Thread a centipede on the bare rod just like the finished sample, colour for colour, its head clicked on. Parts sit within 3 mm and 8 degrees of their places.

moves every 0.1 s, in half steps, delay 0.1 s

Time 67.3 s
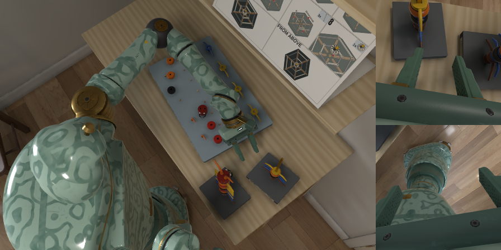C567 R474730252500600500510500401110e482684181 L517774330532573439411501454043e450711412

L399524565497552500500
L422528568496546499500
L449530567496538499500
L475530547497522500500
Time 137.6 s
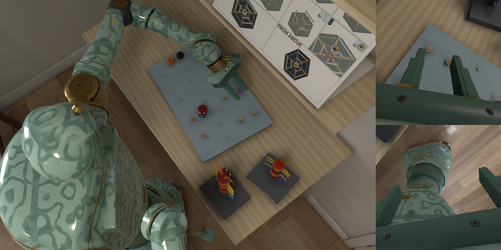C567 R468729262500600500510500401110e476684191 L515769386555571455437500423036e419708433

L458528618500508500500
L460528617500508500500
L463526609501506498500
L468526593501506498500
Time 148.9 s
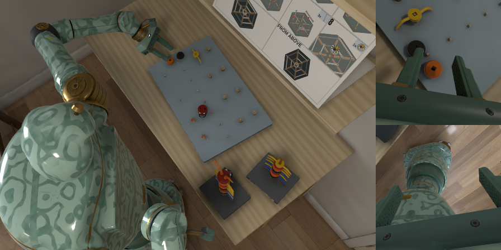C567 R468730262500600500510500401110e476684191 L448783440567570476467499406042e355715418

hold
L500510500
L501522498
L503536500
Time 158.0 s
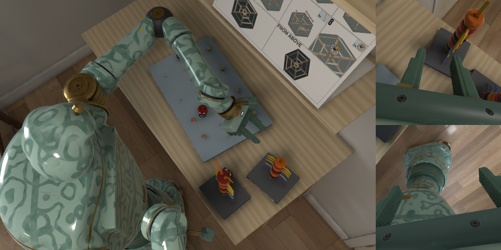C567 R468730262500600500510500401110e476684191 L527750340562571467453500412036e451704418

L448534615500510500500e388510559
L448534615500508500500e386506549
L446532614500508500500
L445532612500508500500
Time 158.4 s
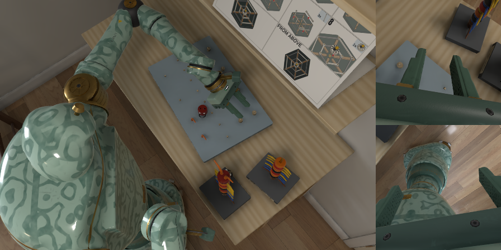C567 R468729262500600500510500401110e476684191 L516757364559571462446500416036e428706431

L445532612500508500500
L445530612500508500500
L445530612500506500500
L445530612500506500500
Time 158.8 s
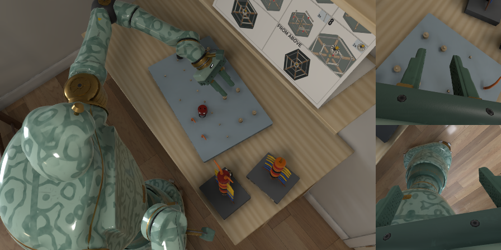C567 R468730262500600500510500401110e476684191 L504764389557571459442500419036e406707435

L443530611500508500500
L443528611500510500500
L443528611501510498500
L443528611501510498500
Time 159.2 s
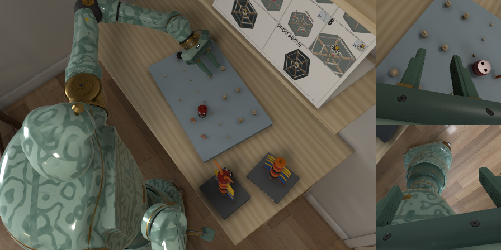C567 R468729262500600500510500401110e476684191 L491771413555571456438499422036e393706434

L443526611501510498500
L445526602500510500500
L452526587500510500500
L470528556
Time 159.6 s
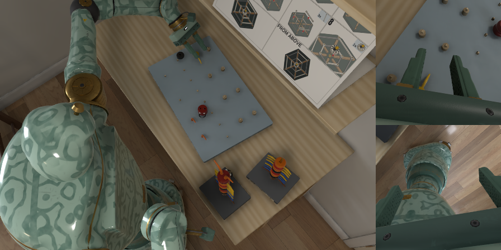C567 R468729262500600500510500401110e476684191 L479776436552570452432499426036e391706434

L486528527
L495518509
hold
hold
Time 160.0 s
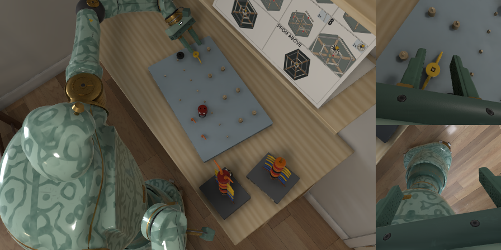C567 R468730262500600500510500401110e476684191 L475781444551570450430499428036e395707434

hold
hold
L500510497503500500500
L500524497
L501538498
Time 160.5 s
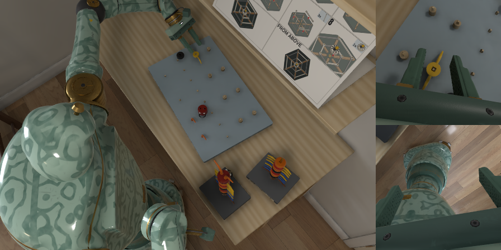C567 R468729262500600500510500401110e476684191 L475782444551571451430500428036e395708434

L503544500
L501538498
L500524500
L498510499
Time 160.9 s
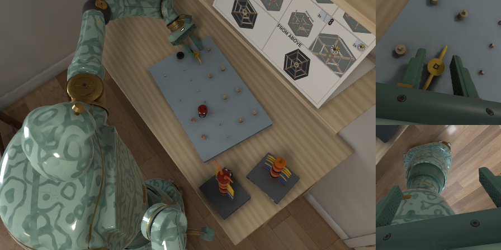C567 R468730262500600500510500401110e476684191 L475791444550571451430500428036e400710435

hold
hold
L500500500500498500482
hold
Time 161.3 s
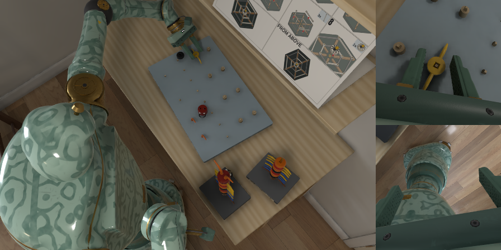C567 R468729262500600500510500401110e476684191 L475792444550571451430500428036e401710435

hold
hold
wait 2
L499484502501502498490
L500464497
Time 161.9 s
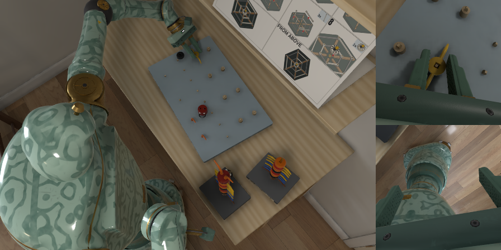C567 R468730262500600500510500401110e476684191 L475792444551571451431500428025e401710435

L503442474500500500500
L510430446
L518434414
L525446389497502500500
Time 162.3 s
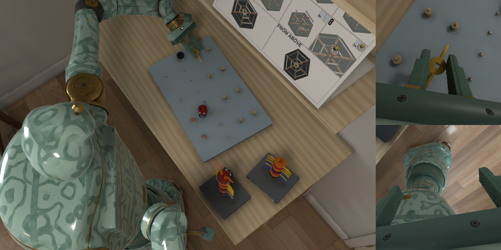C567 R468729262500600500510500401110e476684191 L476782439551571452431501428024e393707434

L531454379
L534454378
L536452380e506502502
L539450382498500499500
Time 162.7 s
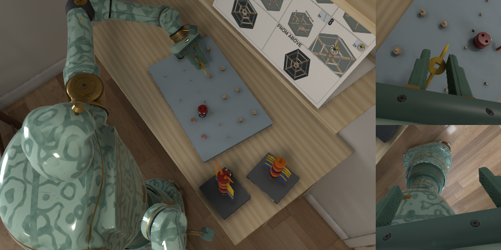C567 R468730262500600500510500401110e476684191 L483771415551571451430500428024e388704433

L543450383497498497500
L546450386496496499500
L549446388497494497500
L551444392497494497500
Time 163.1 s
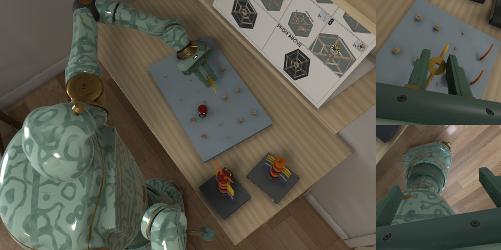C567 R468729262500600500510500401110e476684191 L492761390552570451431501427024e395705434

L556442396497492497500
L560440397497492497500e602502492
L565440401495490496500
L567440405495488496500
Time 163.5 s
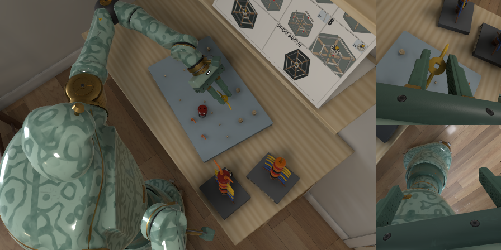C567 R468729262500600500510500401110e476684191 L505748367556568453435501424024e414707434

L568442406495488496500
L572446404498488496500
L575452404498486499500
L578460404500486500500
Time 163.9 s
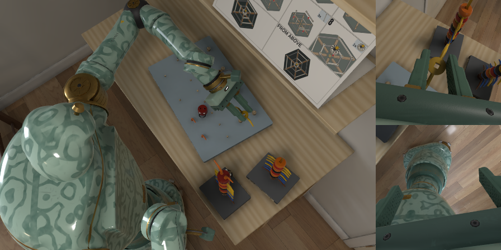C567 R468729262500600500510500401110e476684191 L520736346562565456441500419024e439705426

L579472402502486504500e610470406
L579486402503484505500
L575504411505486507500
L566524425504490508500
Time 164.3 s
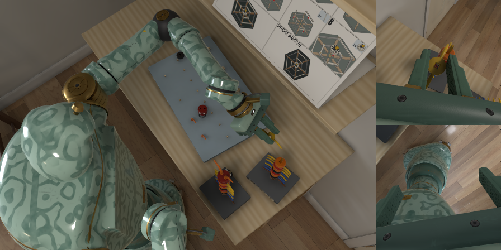C567 R468729262500600500510500401110e476683191 L537730325564567463450500413024e463700406

L549528452502494507500
L529528477
L512518494500498500500
hold
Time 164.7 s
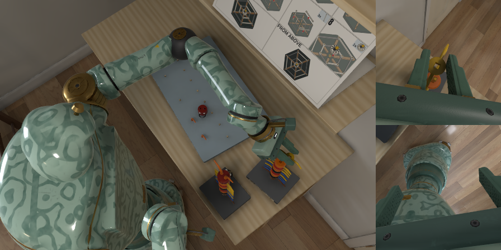C567 R468730262500600500510500401110e476683191 L548735313563571468454500411024e472701391

hold
hold
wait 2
L499500502
hold
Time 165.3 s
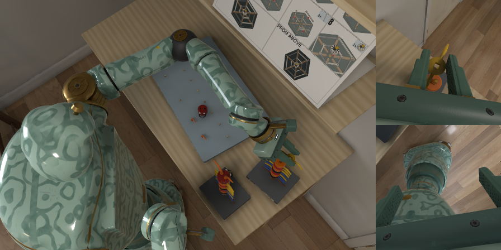C567 R468730262500600500510500401110e476684191 L548736313563571468455500411024e473701391

L499500502
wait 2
L489500501
L479500504500502500500
L475502505
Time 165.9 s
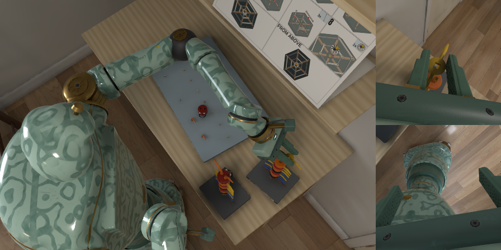C567 R468730262500600500510500401110e476684191 L547736314563571468455500411024e472701392

L478506505
L487510503
L496512502
L500516500
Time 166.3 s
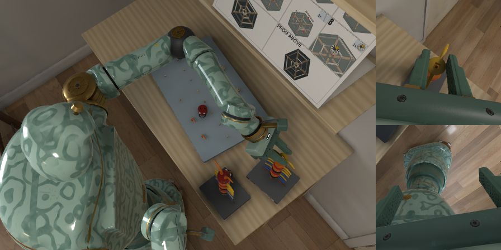C567 R468730262500600500510500401110e476684191 L543738315563571467454500411024e471702394

L498518499
L498524499
L500530500
L500526500
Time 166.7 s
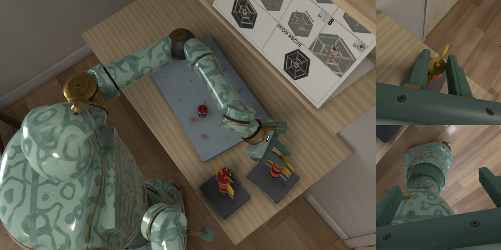C567 R468730262500600500510500401110e476684191 L543742314563571467454500411024e471705394

L499520502500500500511
L499510502
hold
L500500500
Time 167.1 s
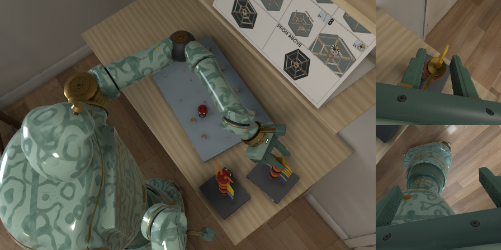C567 R468730262500600500510500401110e476684191 L543746315563571467454500411035e471707395

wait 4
L498498499
hold
L498498499
hold
hold
L488490506
L475484515500500500507
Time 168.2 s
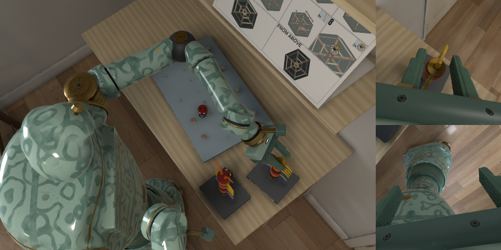C567 R468730262500600500510500401110e476684191 L543746314563571467454500411035e471707394

L454482535
L439486559501502498500
L437506580501510498500e435500584
L440530596498516499500e414514593
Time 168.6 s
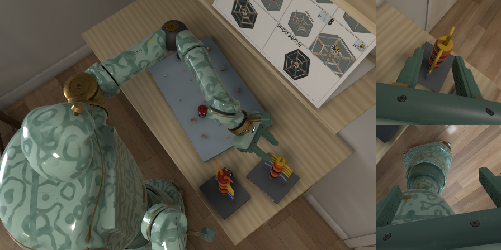C567 R468730262500600500510500401110e476684191 L533743324563570467453501412042e465706403

L440542603498518499500
L438540605500518500500
L436536605500516500500
L436536605500514500500
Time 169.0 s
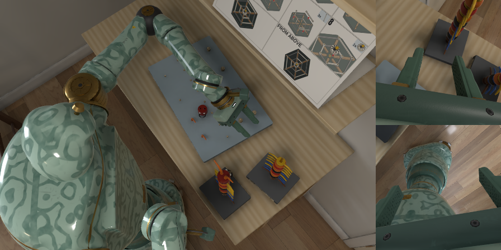C567 R468729262500600500510500401110e476684191 L520751345559570459442500419042e445709422

L436534605500514500500
L436532605500512500500
L434530606500510500500
L433528605500508500500
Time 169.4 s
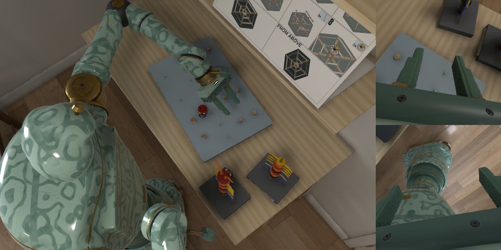C567 R468730262500600500510500401110e476684191 L506758368555570453435500424042e420709433

L433528605502508501500
L434528606502508501500
L433528608502510501500
L435528609500510500500e433490494
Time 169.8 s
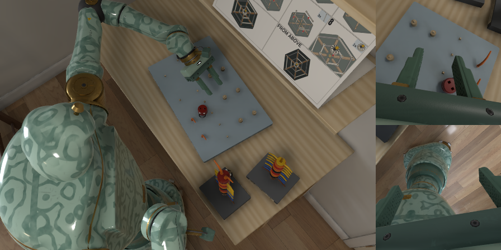C567 R468730262500600500510500401110e476684191 L492764390551570451431500428042e398706435

L436528608500508500500e442496492
L436528608500508500500e455500492
L434530606502510501500
L434530606502510501500
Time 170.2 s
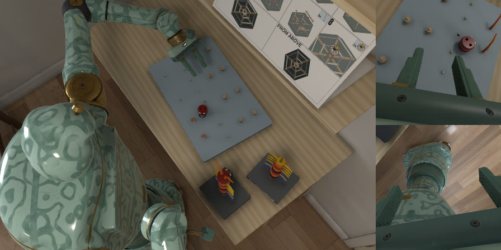C567 R468729262500600500510500401110e476684191 L478770413548570447426500433042e385704433

L436530608502512501500
L437530606500512500500
L442532597500510500500
L450532583502508501500
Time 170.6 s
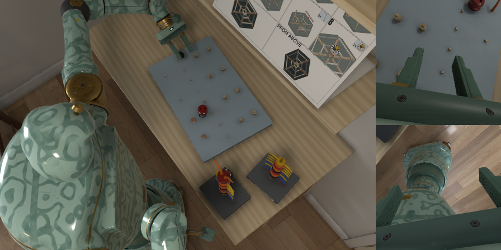C567 R468730262500600500510500401110e476684191 L464776435544570443421500439042e384704433

L467532556
L486530527
L495520509
hold
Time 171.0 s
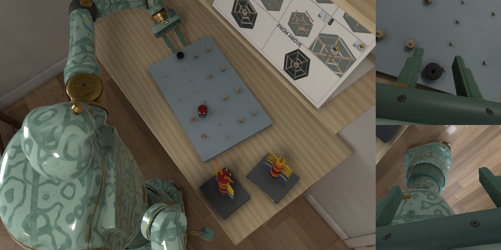C567 R468730262500600500510500401110e476684191 L458782445542570442419500441042e390706434

hold
hold
L498510499
L498522499
L498536499
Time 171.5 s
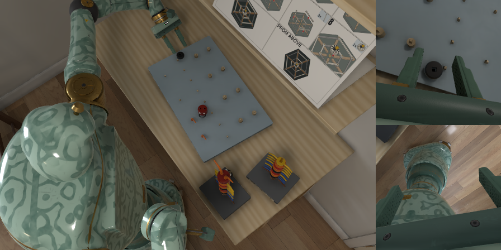C567 R468729262500600500510500401110e476684191 L458784445541571443419500441042e391706434

L498544499
L500538500
L500524500503498500500
L500512500
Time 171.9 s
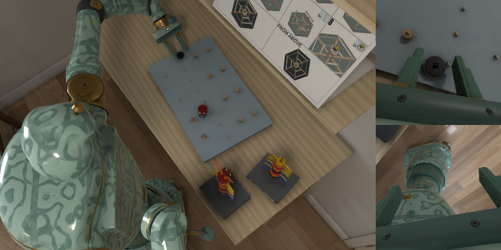C567 R468730262500600500510500401110e476684191 L458792445541571442419500442042e396709434

hold
hold
L500498500500500500482
hold
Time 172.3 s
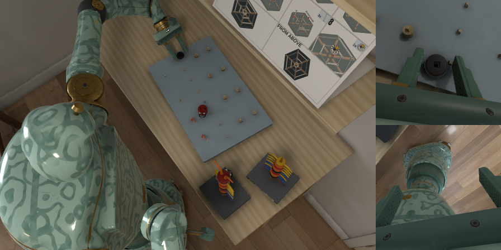C567 R468729262500600500510500401110e476684191 L458793445542571444419500441042e396709434

L498500499
hold
hold
hold
L500484500500500500490
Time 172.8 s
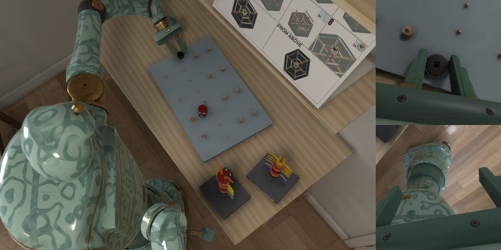C567 R468730262500600500510500401110e476684191 L458793445542571443419500441031e396709434

L500466497
L511444480
L526430459e453486495
L544434430498500499500e459492493
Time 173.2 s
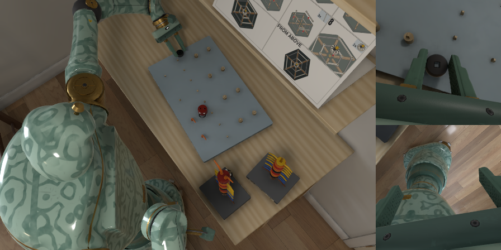C567 R468729262500600500510500401110e476684191 L458787444542571444420501441031e391707434

L557446407496498499500
L562452395496496499500
L560452394496494499500
L557452394
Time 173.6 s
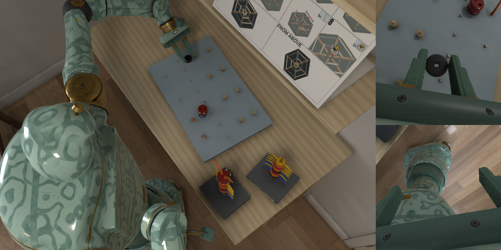C567 R468729262500600500510500401110e476684191 L470775426543571444420500439031e385705433

L557450394498496499500
L556448393498496499500
L553446394498496499500
L550444394499496502500
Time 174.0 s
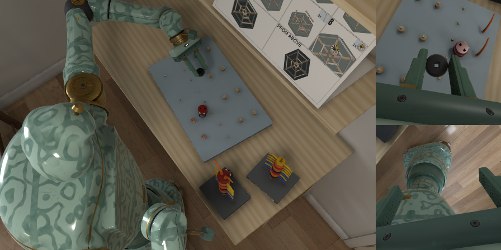C567 R468730262500600500510500401110e476684191 L483764404546570445423500437031e388704433

L547442394499496502500
L547442394500496500500
L547442394500496500500
L550444397e595502497
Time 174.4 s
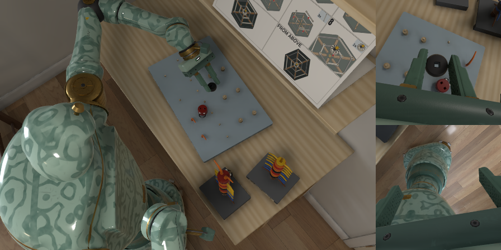C567 R468730262500600500510500401110e476684191 L494752381547570446424500434031e400705435

L553448396
L559452396500498500500
L563458397499498502500
L568462398
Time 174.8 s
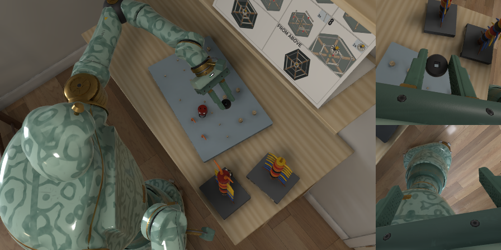C567 R468729262500600500510500401110e476684191 L506741359547570447425500433031e422705432

L572468399500502500500e618482444
L575472401e610478435
L581476403500504500500
L582482405498504499500
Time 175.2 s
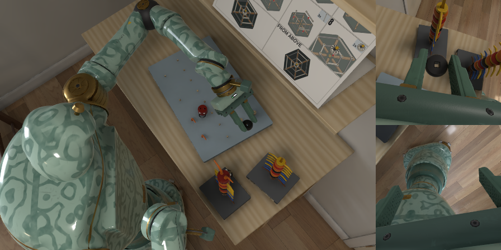C567 R468729262500600500510500401110e476684191 L521734337546571447425500434031e448702420

L586486407498504499500
L582492415498504499500
L573500426
L550510451
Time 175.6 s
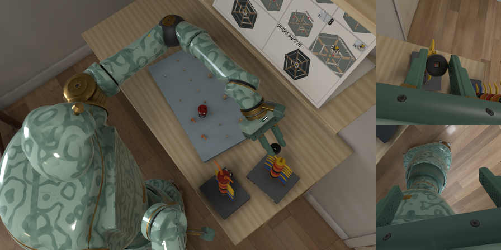C567 R468730262500600500510500401110e476684191 L539731317544571445422500437031e467700401

L529516474498500499500
L512514492
L503506500500500500500
hold
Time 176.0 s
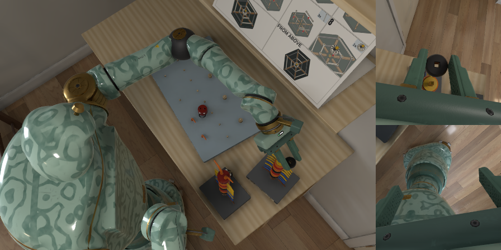C567 R468730262500600500510500401110e476684191 L546734309544570444422500438031e472701392

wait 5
L499500502
hold
hold
hold
